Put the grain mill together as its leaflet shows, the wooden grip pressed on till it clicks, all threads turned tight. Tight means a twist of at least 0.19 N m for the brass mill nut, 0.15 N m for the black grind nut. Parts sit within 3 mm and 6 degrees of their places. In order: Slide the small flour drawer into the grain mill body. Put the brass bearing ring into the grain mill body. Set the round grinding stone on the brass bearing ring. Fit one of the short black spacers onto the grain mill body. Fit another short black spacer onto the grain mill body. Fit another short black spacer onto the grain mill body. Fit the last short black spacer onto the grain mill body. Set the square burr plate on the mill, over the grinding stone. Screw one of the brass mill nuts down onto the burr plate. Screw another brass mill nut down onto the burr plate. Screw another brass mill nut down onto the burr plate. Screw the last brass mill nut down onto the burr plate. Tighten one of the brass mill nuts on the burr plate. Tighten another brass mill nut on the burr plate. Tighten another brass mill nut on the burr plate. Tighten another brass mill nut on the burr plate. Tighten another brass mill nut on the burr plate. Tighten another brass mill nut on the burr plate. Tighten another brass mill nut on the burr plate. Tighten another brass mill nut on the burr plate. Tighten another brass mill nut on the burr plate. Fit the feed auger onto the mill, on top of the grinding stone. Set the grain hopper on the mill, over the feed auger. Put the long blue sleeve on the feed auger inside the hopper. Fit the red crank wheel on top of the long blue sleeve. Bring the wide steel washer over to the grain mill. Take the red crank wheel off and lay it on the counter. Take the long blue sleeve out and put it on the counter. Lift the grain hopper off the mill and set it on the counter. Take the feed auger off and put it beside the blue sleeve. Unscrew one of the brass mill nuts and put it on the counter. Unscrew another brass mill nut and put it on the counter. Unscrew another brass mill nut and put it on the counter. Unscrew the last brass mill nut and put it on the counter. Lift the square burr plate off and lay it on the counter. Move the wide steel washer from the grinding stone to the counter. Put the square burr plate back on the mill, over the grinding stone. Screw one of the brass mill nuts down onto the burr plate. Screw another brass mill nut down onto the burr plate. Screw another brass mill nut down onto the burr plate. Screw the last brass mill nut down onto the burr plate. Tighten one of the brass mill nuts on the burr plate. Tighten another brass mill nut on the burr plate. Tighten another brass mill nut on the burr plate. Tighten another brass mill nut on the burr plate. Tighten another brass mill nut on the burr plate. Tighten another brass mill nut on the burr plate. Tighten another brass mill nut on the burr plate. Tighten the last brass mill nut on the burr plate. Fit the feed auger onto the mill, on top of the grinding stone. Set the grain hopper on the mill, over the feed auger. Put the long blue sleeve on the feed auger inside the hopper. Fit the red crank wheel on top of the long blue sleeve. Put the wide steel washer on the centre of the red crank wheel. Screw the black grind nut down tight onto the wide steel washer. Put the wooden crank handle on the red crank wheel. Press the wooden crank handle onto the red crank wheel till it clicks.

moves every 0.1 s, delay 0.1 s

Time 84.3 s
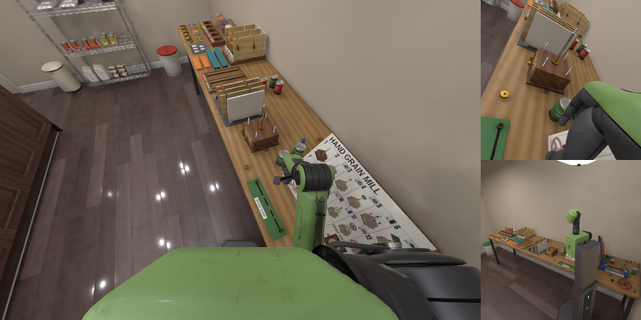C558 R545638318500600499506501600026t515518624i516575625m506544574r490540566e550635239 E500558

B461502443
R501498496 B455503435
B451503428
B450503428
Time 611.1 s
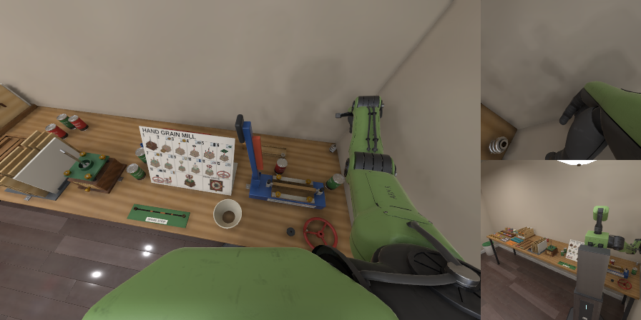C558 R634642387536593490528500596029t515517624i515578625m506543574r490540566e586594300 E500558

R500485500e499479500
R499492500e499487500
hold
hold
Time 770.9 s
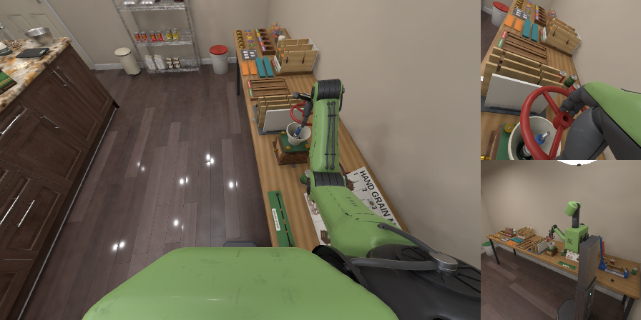C558 R573625383500600500537500593077t515500625i524592625m506593625r489543556e565610295 E500558

B500500539
B500500526
B504500509
R503498498 B517500500
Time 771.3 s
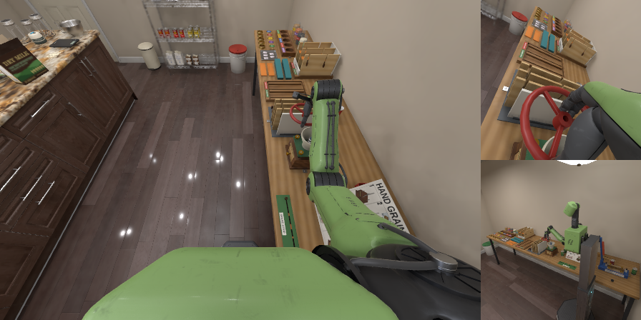C558 R573625383500600499537501593077t516500625i524592625m506593625r489543556e565610294 E500558

B533500499
B545500502
B549500503
B544500502
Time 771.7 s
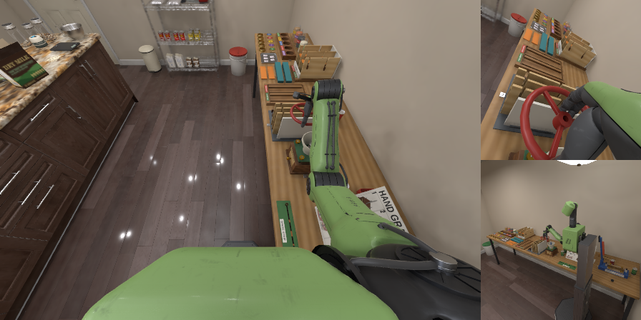C558 R573624383500600500537500593077t516500625i524592625m506593625r489543556e564611297 E500558

B532500502
B514500500
B502500490
B498500470
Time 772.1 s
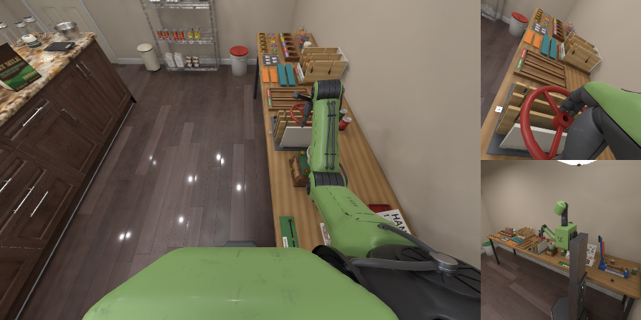C558 R573625382500600499537501593077t516500625i524592625m506593625r489543556e565610293 E500558

R500498496 B499500451
R502501501 B500500444
R503501502 B500500448
R501499500501500500500 B500500461
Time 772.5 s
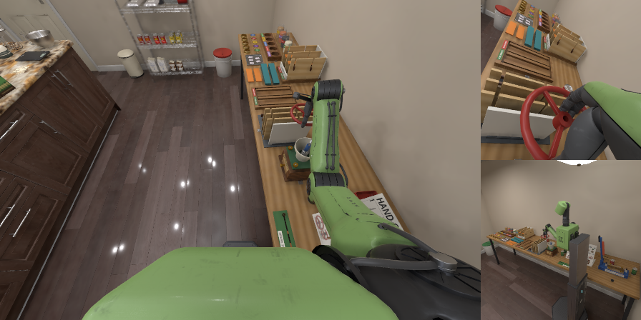C558 R573625382500600499537500593077t516500625i524592625m506593625r489543556e566610294 E500558

R498498498 B500500481
R496497499
hold
R499500502
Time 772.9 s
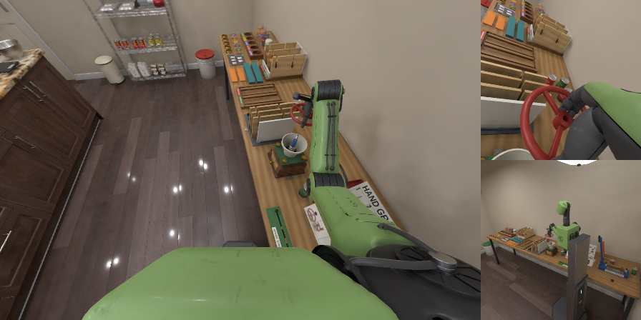C558 R573624383500600500537500593077t516500625i524592625m506593625r489543556e565611295 E500558

hold
Rt501533498
R500498498
hold
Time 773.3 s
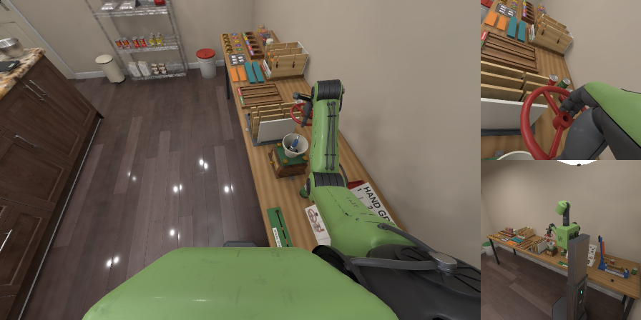C558 R573625383500600500537500593077t516500625i524592625m506593625r489543556e564611295 E500558

hold
hold
hold
R512509494500505501500
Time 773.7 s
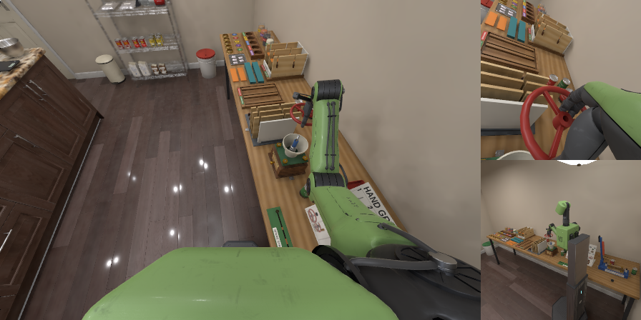C558 R573625383500600500537500593077t516500625i524592625m506593625r489543556e565611295 E500558

R523519487499510501500
R532527482499514501500
R536528480499515501500
R538528478499516501500
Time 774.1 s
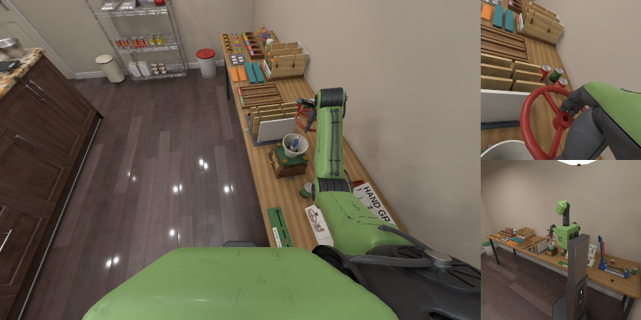C558 R581632379499600499548501588077t516500625i524592625m506593625r489543556e570613290 E500558

R538527477500516500500
R538525475500516499500
R538524474500516499500
R538524474501515498500
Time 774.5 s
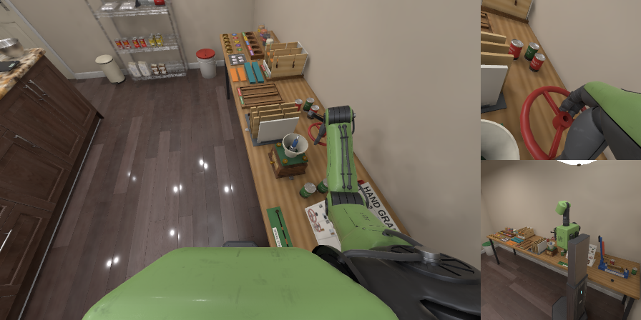C558 R597644369498600498567503574077t516500625i524592625m506593625r489543556e579616280 E500558

R535527475501512498500
R526535481501506498500
R516543488501500499500
R508548494500495499500
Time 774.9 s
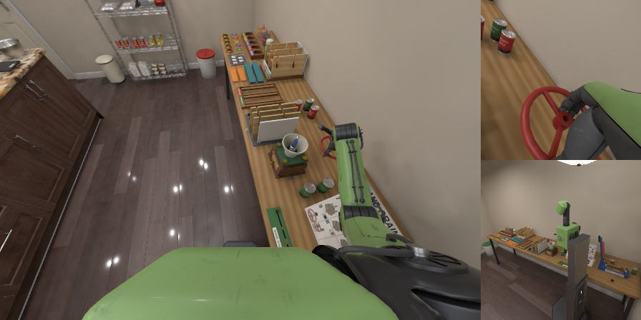C558 R611656360499600500578501562077t516500625i524592625m506593625r489543556e585618271 E500558

R502549498500492499500
R500548499501491499500
R499546499501492500500
R500537499500493500500
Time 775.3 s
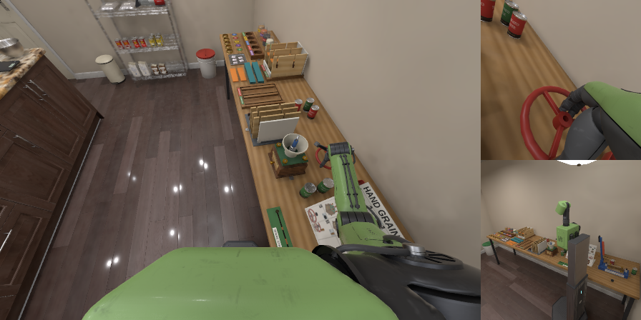C558 R613677359500600500572500569077t516500625i524592625m506593625r489543556e583621268 E500558

R500527500500495499500
R500514500
R500504500501499500500
R500498499
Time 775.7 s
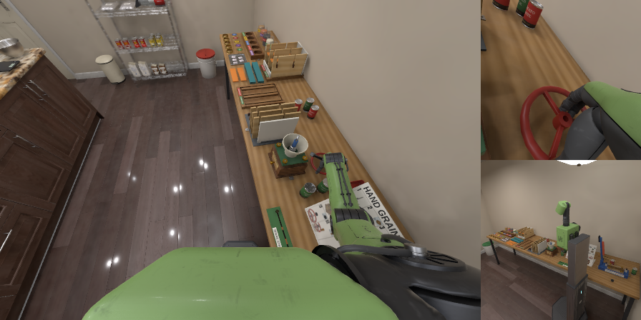C558 R613690358500600500567500574077t516500625i524592625m506593625r489543556e580621271 E500558

hold
hold
hold
Rt500533498
R500498501
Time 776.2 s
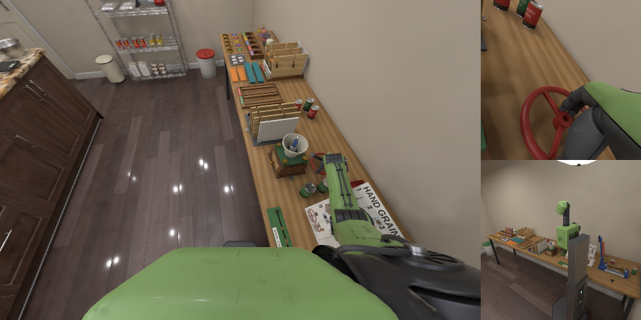C558 R613690358500600500567500575077t516500625i524592625m506593625r489543556e580621270 E500558

hold
hold
hold
R501507500500499500500
R501515500500498500500
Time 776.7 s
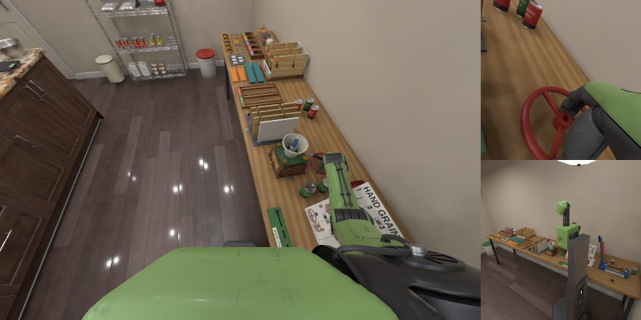C558 R613690359500600500567500575077t514500624i524592625m506593625r489543556e580621271 E500558

R500517499500497500500
R499514499
R500507499500498500500t503532498
hold
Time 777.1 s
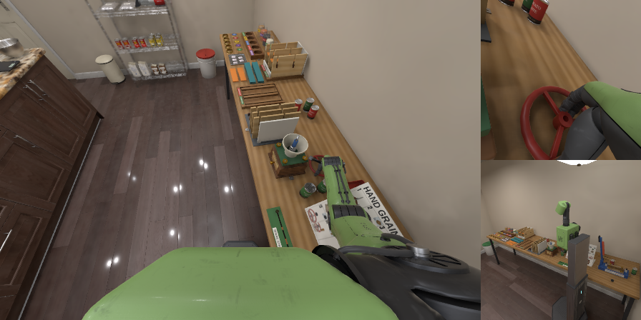C558 R613697358500600500564500577077t514500624i524592625m506593625r489543556e579620273 E500558

hold
hold
Rt501525499i499486500m500488499
R500499500t500508501i500495501m500496500
R500497500500501500500t500499500i500501500m500501500
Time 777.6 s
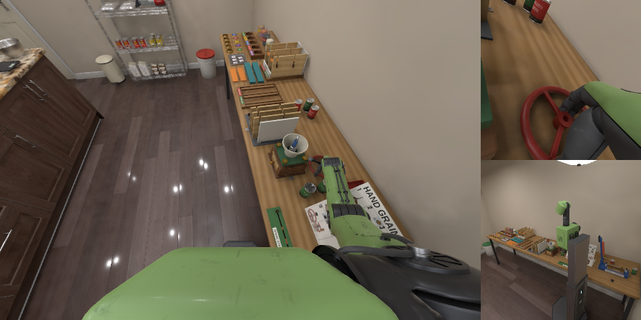C558 R613697358500600500564500577078t515500624i524592625m506593625r489543556e579620274 E500558

R500495500t500498500i500502500m500502500
R500490500500501500500t500498500i500503500m500503500
R500485499500502500500t500497500i500504500m500504500
R500479500500503500500t500491499i500508500m500511500r500498504
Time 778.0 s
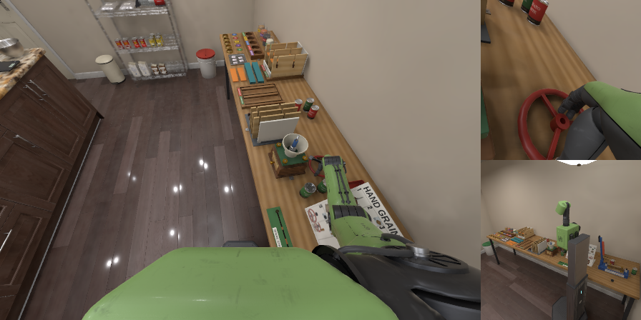C558 R613694359500600500565500576084t515496624i524596625m506596626r489543556e579620273 E500558

R500478500500504500500r500499505
R500486500t500495499i500506499r501499505
R499495500r501499506
hold
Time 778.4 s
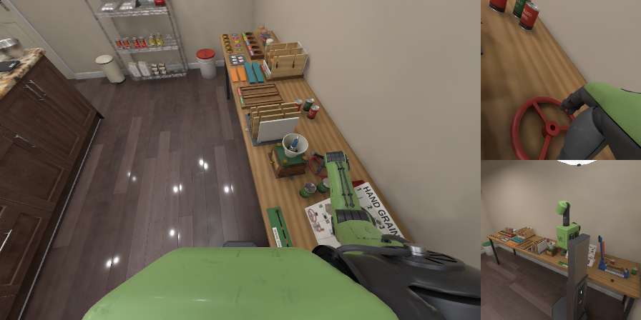C558 R613687359500600500568500573096t515488623i524604625m506606626r490542561e581621270 E500558

Rr500499504
Ri499500500
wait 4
Rm500499500
Ri498501500m499483499
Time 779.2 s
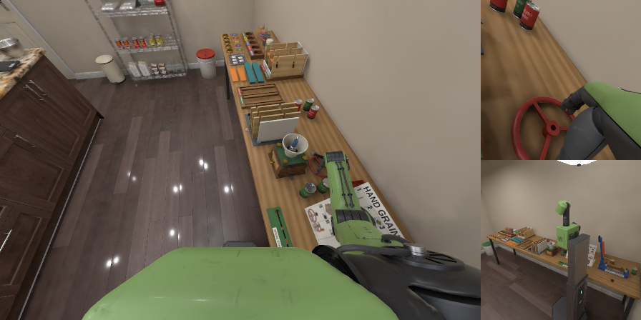C558 R613687359500600500568500573096t515488623i523605625m506606626r490540566e581621270 E500558

Ri495501499m498456487
Ri493501499m499444462
Ri494501499m501460455
Rm501482468
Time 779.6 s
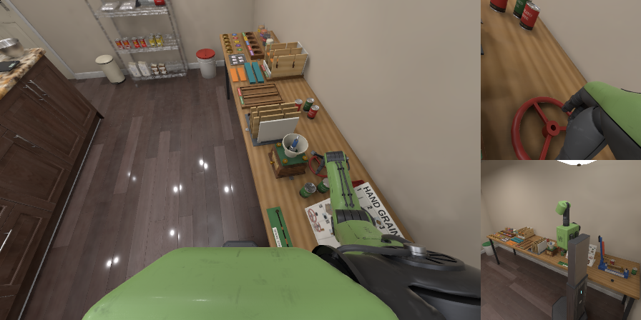C558 R613687359500600500568500573074t515488623i517603625m505552600r490540566e581621270 E500558

Rm501496488
Rm500498493
Ri500503499m500500495
R500492500500502500500t500508501i500492500
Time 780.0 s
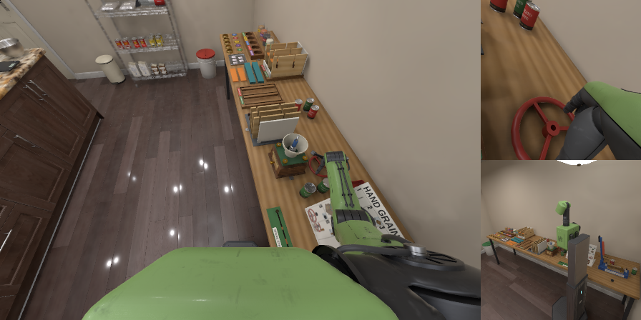C558 R613687359500600500568500573070t515488623i515603625m506543576r490540566e581621270 E500558

R500477500500504500500t500511501i500488501
R500462500500506500500t500514501i500487501
R500453500500508500500t500512500i500488500
R500449500500509500500t500512500i500489500
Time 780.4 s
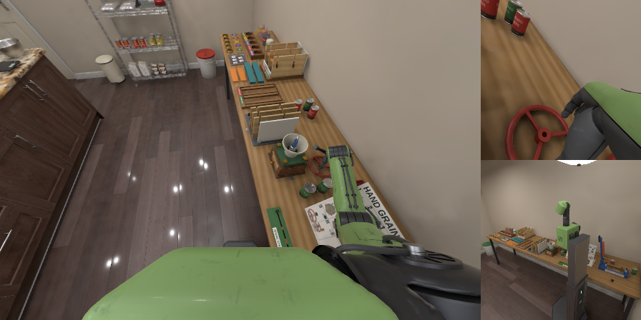C558 R613673359500600500574500568048t515503625i515588626m506544574r490540566e584620268 E500558

R499448501500509500500t500513500i500490500
R492452503501508501500t500512500i500489500
R481458505504506503500t500511500i500490500
R469469508507503505500t500508500i500494500
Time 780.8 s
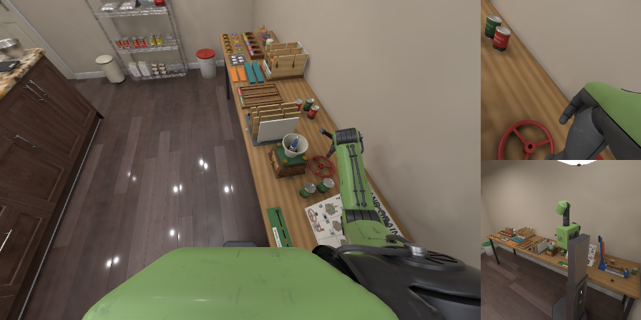C558 R611655359499600502580500559029t515516625i515576626m506544574r490540566e586618269 E500558

R459480510509499506500t500502500i500494499
R453488510511497508500t501517496i502479495m500500497r500500498
R451490509512497509500t500503499i500495499m501500500r500501500
R452488507512498509500t500499500i499505501m500500501r500500501
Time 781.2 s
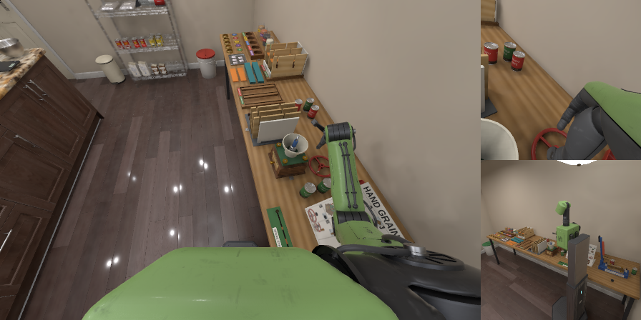C558 R594647363489598516580499560009t515528623i516561623m506544573r490540565e582621270 E500558

R455487505511498509500r500500501
R461488503510498508500t500496501
R468489502508499507500
R478492501505499505500
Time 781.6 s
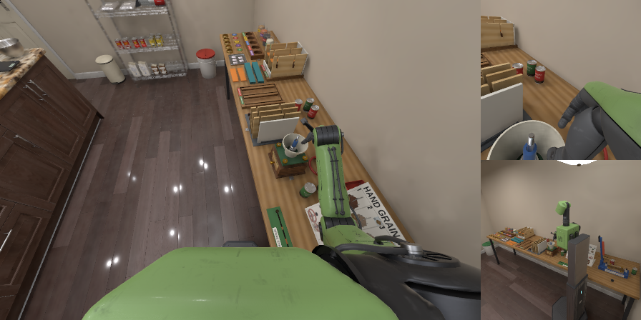C558 R576641366477592530578499562019t515523624i515571625m506544574r490540566e574626267 E500558

hold
R497500500
hold
hold
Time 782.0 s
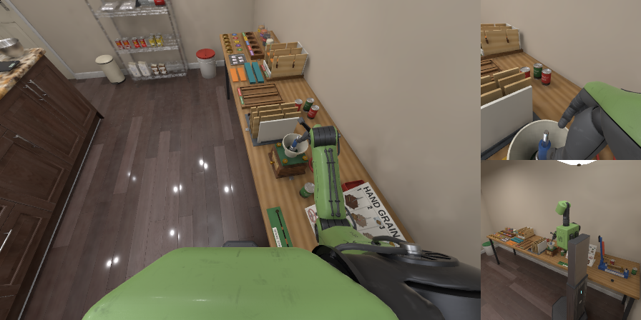C558 R572640366474591533578500563020t515522624i515571625m506544574r490540566e571627266 E500558

R495511506500498500500
R490522512500495500500
R492526510500495500500
R496522505
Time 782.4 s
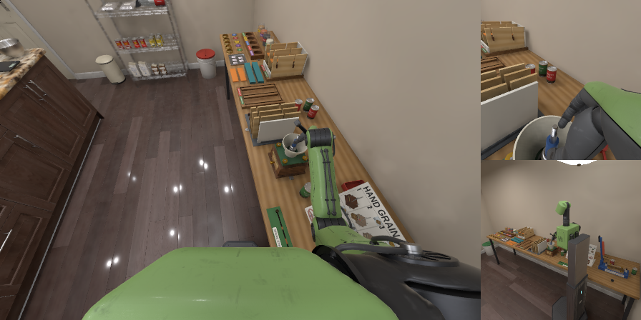C558 R569645369472591531575500566020t515522624i515571625m506544574r490540566e568627267 E500558

R499513501
R500504499
hold
R500500500
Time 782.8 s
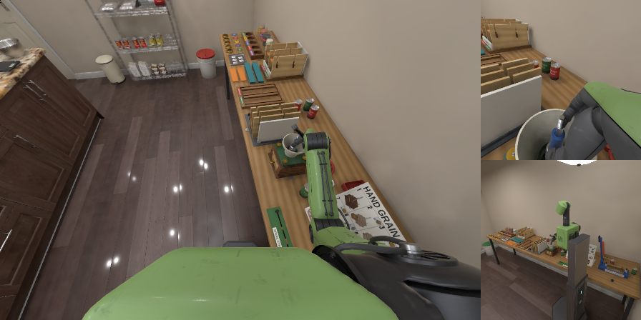C558 R569650369471591531574500567020t515522624i515571625m506544574r490540566e567628266 E500558

R500500501500500500500t500504500i500496500
R500500500t500505500i500495500
Rt500505500i500495500
Rt500504500i500495500
